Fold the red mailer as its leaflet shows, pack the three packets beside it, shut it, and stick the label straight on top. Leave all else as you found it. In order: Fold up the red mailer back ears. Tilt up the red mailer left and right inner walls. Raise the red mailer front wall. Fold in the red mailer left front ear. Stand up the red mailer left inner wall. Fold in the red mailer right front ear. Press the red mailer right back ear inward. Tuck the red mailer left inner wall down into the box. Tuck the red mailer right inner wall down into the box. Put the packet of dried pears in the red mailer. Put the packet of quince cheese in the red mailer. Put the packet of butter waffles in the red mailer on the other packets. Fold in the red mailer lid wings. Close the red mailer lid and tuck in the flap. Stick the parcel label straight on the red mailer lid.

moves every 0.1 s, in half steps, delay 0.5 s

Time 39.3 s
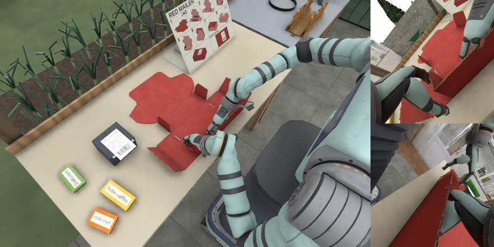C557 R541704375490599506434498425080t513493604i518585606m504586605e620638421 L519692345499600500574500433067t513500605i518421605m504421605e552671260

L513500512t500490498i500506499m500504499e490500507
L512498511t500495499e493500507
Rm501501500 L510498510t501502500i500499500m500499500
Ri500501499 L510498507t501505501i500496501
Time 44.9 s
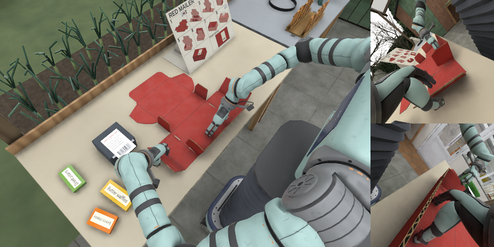C557 R541704375490599506434498425079t513493603i518585606m503585605e620638421 L487694333509599514448517416036t513485604i518436605m504437605e508646250

hold
Ri500500501
hold
hold
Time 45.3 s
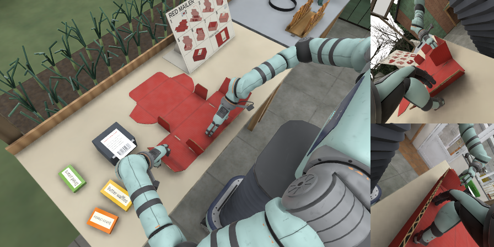C557 R541704375490599507434499425080t513493603i518585605m503586605e620638421 L487695334509598515448517417036t513485604i518436605m504437605e509646250

Lt500499500i500502500m500501500
Lt500495500i500505500m500505500
Li500505500
Li500505500m500504500
Lt500497500i500505500m500504500
Li500505500m500504500
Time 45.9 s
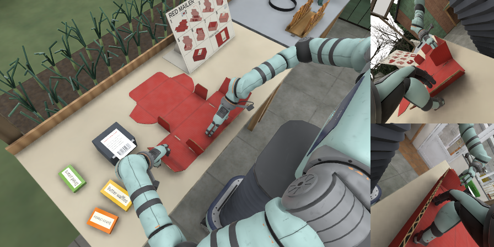C557 R541704375490599507434499425080t513493603i518586605m503586605e620638421 L487695334509599515448517417035t513485604i518436605m504437605e509646250

Lt500497500i500505500m500504500
Lt500497500i500505500m500504500
Rm501500502 Li500505500m500504500
Ri500500499 Lt500497500i500505500m500505500
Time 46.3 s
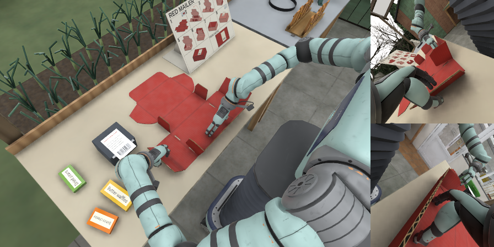C557 R541704375490599507434499425080t513493603i518585605m503586605e620638421 L487695334509599515448517417026t513480604i518442605m504442605e509646250

Lt500497500i500506500m500505500
Lt500497500i500506500m500505500
Lt499497500i500506500m500505500
Lt499496500m500505500
